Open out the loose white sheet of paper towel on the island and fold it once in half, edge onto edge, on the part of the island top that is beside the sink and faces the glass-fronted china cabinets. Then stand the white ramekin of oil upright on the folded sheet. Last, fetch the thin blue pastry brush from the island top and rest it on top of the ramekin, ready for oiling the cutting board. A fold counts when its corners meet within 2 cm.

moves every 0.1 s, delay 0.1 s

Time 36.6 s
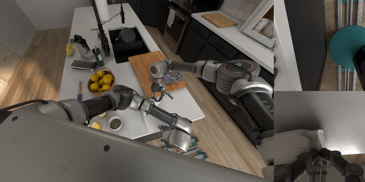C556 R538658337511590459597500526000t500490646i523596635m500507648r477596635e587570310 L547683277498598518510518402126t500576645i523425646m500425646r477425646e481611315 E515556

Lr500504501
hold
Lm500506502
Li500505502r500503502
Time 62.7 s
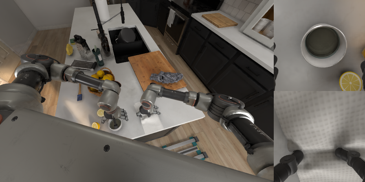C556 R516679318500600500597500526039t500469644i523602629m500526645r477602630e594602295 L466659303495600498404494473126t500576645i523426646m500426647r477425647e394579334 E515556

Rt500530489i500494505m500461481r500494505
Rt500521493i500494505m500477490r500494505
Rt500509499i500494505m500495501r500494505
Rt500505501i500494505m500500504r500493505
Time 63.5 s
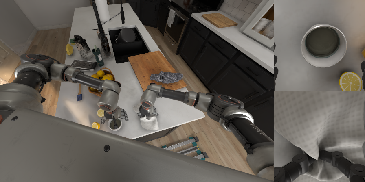C556 R516679318500600500597500526002t500487643i523589640m500507644r477588640e594602295 L466659303495600498404494473126t500576645i523426646m500426647r477425647e394579334 E515556

Rt500500501i500502499r500501499
R500498500i500503497m500503501r500503497
R500495500t500499501i500505496m500503502r500504497
R500493500499500500500r500505497
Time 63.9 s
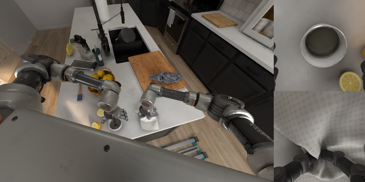C556 R516678318500600500597500526006t500487644i523591638m500510645r477589639e594602295 L466659303495600498404494473126t500576645i523426646m500426647r477425647e394579334 E515556

R500491500i500504497r500506496
R500488500t500496501i500510492m500505501r500511491
R500484500t500491501m500510501
R500484500t500485501m500515501
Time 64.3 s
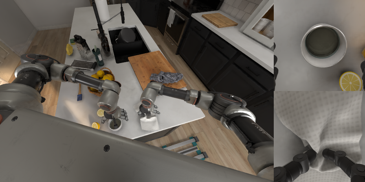C556 R516674318500600499597500526011t500485645i523599632m500514646r477598633e595600296 L466659303495600498404494473126t500576645i523426646m500426647r477425647e394579334 E515556

Rt500486500m500513500
Rm500509500
hold
R500500500
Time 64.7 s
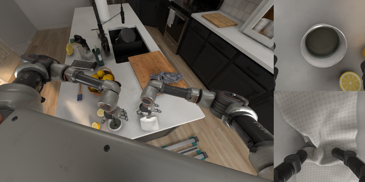C556 R516671318500600499597500526040t500471645i523603629m500528647r477602629e595599297 L466659303495600498404494473126t500576645i523426646m500426647r477425647e394579334 E515556

R500498501t500505500m500495500
R500491503t500505500
R500484507t500505500m500494500
R500479511t500501500m500498499
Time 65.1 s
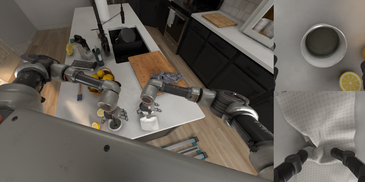C556 R516668319500600499597500526033t500474645i523603629m500524647r477602629e595598297 L466659303495600498404494473126t500576645i523426646m500426647r477425647e394579334 E515556

R499476514t500509498i500497502m500486496r500499501
R499476519501500500500t500503500i500500501m500498500r500501500
R499478523t500507498i500499501m500491497r500499501
R499482528t500499501i500502499m500505502r500501500
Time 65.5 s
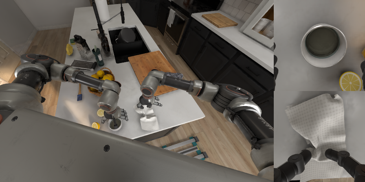C556 R516657327500600500597500526020t500479644i523601630m500517645r477603629e594591301 L466659303495600498404494473126t500576645i523426646m500426647r477425647e394579334 E515556

R499484532
R498486533
R498487530
R499490523
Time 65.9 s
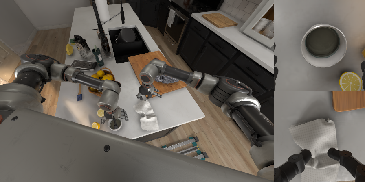C556 R515651339500600500597500526025t500478645i523603629m500521647r477603629e591587304 L466659303495600498404494473126t500576645i523426646m500426647r477425647e394579334 E515556

R500494515
R500497507
R500499502
hold
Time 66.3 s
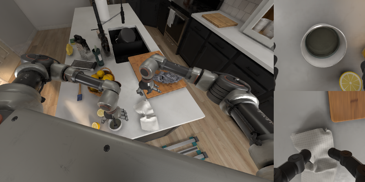C556 R515648345500600500597500526025t500478645i523603629m500521647r477603629e588584306 L466659303495600498404494473126t500576645i523426646m500426647r477425647e394579334 E515556

R500500500
R499501498
R497504493
R495508486
R493511479
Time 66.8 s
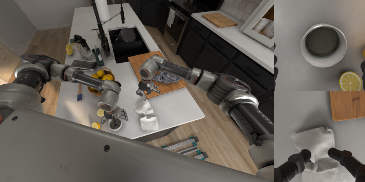C556 R514650343500600500597500526025t500478645i523603629m500521647r477603629e588585306 L466659303495600498404494473126t500576645i523426646m500426647r477425647e394579333 E515556

R492513475
R491514474
R490514474
R490515474
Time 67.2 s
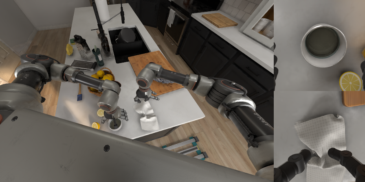C556 R510656331500600501597500526025t500478645i523603629m500521647r477603629e588590304 L466659303495600498404494473126t500576645i523426646m500426647r477425647e394579334 E515556

R491515474
R491514474
R491513475e495514494
R493510481
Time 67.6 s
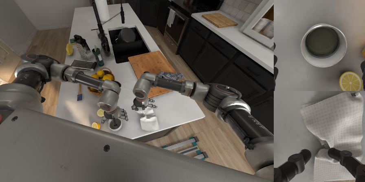C556 R506662321500600500597500526025t500478645i523603629m500521647r477603629e587593302 L466659303495600498404494473126t500576645i523426646m500426647r477425647e394579334 E515556

R496507487
R498503494
hold
hold
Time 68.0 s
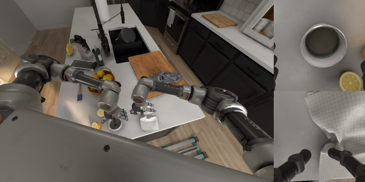C556 R504664316500600500597500526025t500478645i523603629m500521647r477603629e586597301 L466659303495600498404494473126t500576645i523426646m500426647r477425647e394579334 E515556

R507504502
R514508504
R519510506
R520511507499500500500
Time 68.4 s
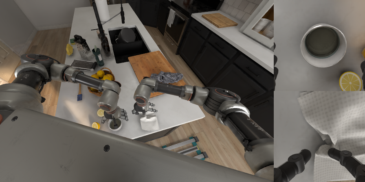C556 R510667318500600500597500526025t500478645i523603629m500521647r477603629e590597299 L466659303495600498404494473126t500576645i523426646m500426647r477425647e395579334 E515556

R516512505
R510512503
R504512502
R501512501
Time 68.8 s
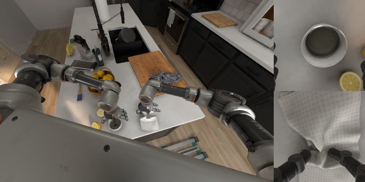C556 R514672319500600499597500526025t500478645i523603629m500521647r477603629e593598298 L466659303495600498404494473126t500576645i523426646m500426647r477425647e394579333 E515556

R500512500
R500510499
R500506499
R500502500
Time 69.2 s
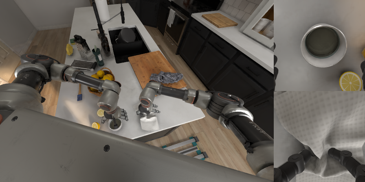C556 R515676319500600499596500526025t500478645i523603629m500521647r477603629e592601296 L466659303495600498404494473126t500576645i523426646m500426647r477425647e394579334 E515556

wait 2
Rt500505500m500494500
hold
Rt500505500m500494500
Rt500505500m500494500
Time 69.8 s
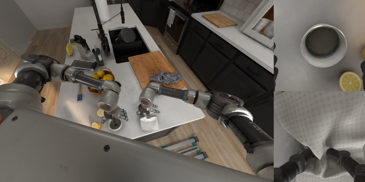C556 R515676319500600499597500526019t500481645i523603629m500517647r477603629e593601296 L466659303495600498404494473126t500576645i523426646m500426647r477425647e394579334 E515556

Rt500505500m500494500
Rt500505500m500494500
Rt500505500m500494500
Rt500505500m500494500
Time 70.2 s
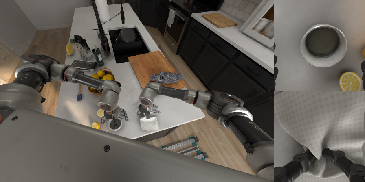C556 R515676319500600499597500526005t500487645i523603629m500510647r477603629e593601296 L466659303495600498404494473126t500576645i523426646m500426647r477425647e394579334 E515556

Rt500505500m500494500
Rt500505500m500493499
Rt500506500m500493499
Rt500503499m500495498
Rt500507497i500499501m500489495r500497503
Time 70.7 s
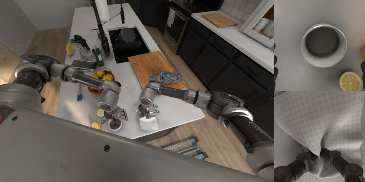C556 R515676319500600499597500526000t500489647i523603629m500507649r477603629e593601296 L466659303495600498404494473126t500576645i523426646m500426647r477425647e394579334 E515556

Rt500508496i500496504m500487494r500494505
Ri500494505r500494505
Ri500494505r500494505
Ri500495504r500494505
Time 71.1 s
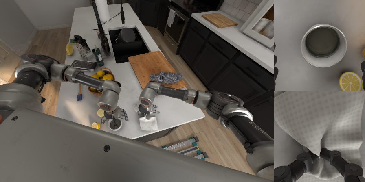C556 R515676319500600499597500526000t500489646i523598633m500507649r477598633e593601296 L466659303495600498404494473126t500576645i523426646m500426647r477425647e394579334 E515556

Ri500495504r500494504
Rr500498502
R500497500r500499500
R501492500500499501500i500500499r500498501
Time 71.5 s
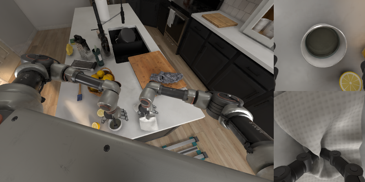C556 R515676319500600499597500526000t500489646i523594637m500507649r477592638e592601296 L466659303495600498404494473126t500576645i523426646m500426647r477425647e394579334 E515556

R501488500500499502500i500501499
R502487499499500503500i500499500r500496503
R503486499499500504500i500495503r500496502
R503484500499500506500
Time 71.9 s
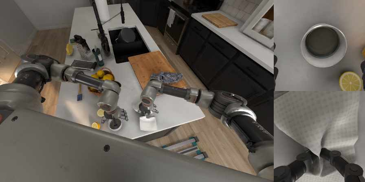C556 R515672319497600499596503527000t500489646i523593637m500507648r477590639e595599297 L466659303495600498404494473126t500576645i523426646m500426647r477425647e395579334 E515556

R505483501498500507500i500495503
R506483501498500507500
R507484502498500507500
R506486501498500507500
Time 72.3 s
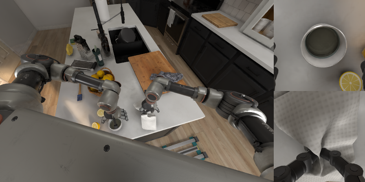C556 R517665319488599497596512527000t500489646i523587640m500507648r477586640e602597295 L466659303495600498404494473126t500576645i523426646m500426647r477425647e394579334 E515556

R504490501498500505500
R502496500
R500499500
hold
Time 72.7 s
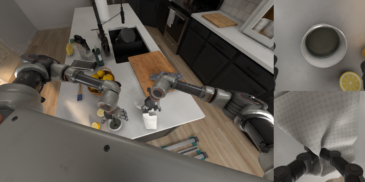C556 R518660319481598495594520526000t500489646i523586641m500507648r477587640e607596293 L466659303495600498404494473126t500576645i523426646m500426647r477425647e394579334 E515556

hold
hold
hold
hold
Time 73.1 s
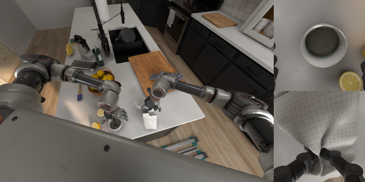C556 R518660319481598495594520526000t500489646i523586641m500507648r477587640e607596293 L466659303495600498404494473126t500576645i523426646m500426647r477425647e394579334 E515556

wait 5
R497507500501500498500
R494514499501501495500
R493518499502501493500
R493518500502500492500
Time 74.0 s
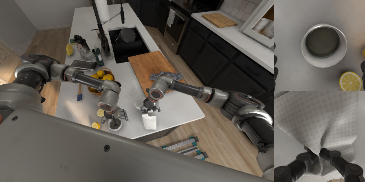C556 R517664319486599496595515526000t500489646i523586641m500507648r477587640e602597294 L466659303495600498404494473126t500576645i523426646m500426647r477425647e394579334 E515556

R494517499502500493500
R495515499502500494500
R497514500502500495500
R498513500501500497500
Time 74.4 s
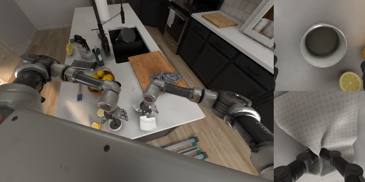C556 R515671319495600498596506526000t500489646i523586641m500507648r477587640e597599296 L466659303495600498404494473126t500576645i523426646m500426647r477425647e395579334 E515556

R498511500501500498500
R499510500501500498500
R500506500
R500502500500500499500
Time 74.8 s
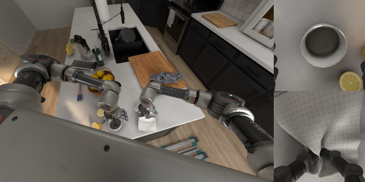C556 R514676319499600500596501526000t500489646i523586641m500507648r477587640e593600296 L466659303495600498404494473126t500576645i523426646m500426647r477425647e394579334 E515556

hold
hold
Rm500488495
Rt500503498i500504497m500494497r500504498
Rt500494499i500511493m500506498r500511493
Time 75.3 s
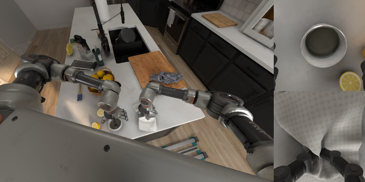C556 R514676319500600500596500526000t500489646i523587640m500507648r477588640e592600297 L466659303495600498404494473126t500576645i523426646m500426647r477425647e394579334 E515556

Rt500488499i500513491m500515498r500515490
Rt500487499i500511492m500516499
Ri500507494m500511500
Rt500495500
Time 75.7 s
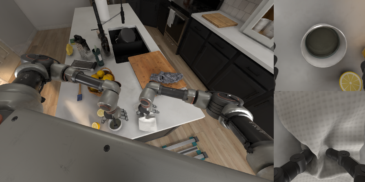C556 R514676319500600500596500526023t500479645i523600631m500520646r477601631e592600297 L466659303495600498404494473126t500576645i523426646m500426647r477425647e394579334 E515556

Rt500498500
Rr500501499
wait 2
R499494500
R498488500
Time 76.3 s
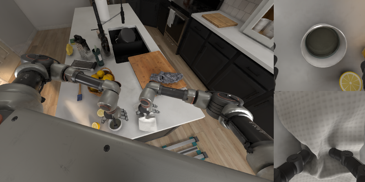C556 R514676319500600500596500526028t500476645i523603629m500522647r477602629e592600297 L466659303495600498404494473126t500576645i523426646m500426647r477425647e394579334 E515556

R496485499
R495484499
R493484499
R490484498
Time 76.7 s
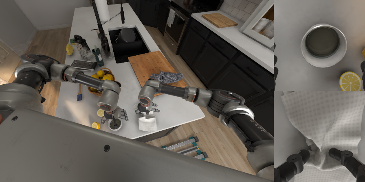C556 R512669319500600500596500526028t500476645i523603629m500522647r477603629e592597299 L466659303495600498404494473126t500576645i523426646m500426647r477425647e394579334 E515556

R489485499
R490488499
R494493499
R498498500
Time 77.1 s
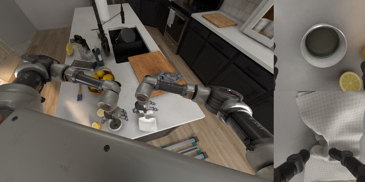C556 R508664318500600500596500526028t500476645i523603629m500522647r477603629e589595301 L466659303495600498404494473126t500576645i523426646m500426647r477425647e395579334 E515556

hold
hold
R497501506
R493501512
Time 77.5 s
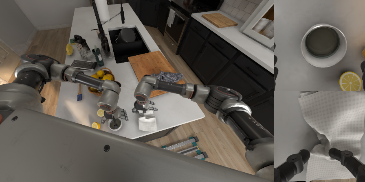C556 R508664319500600500596500526028t500476645i523603629m500522647r477603629e588595301 L466659303495600498404494473126t500576645i523426646m500426647r477425647e394579334 E515556

R489501519
R486501523
R485501525
R486501526
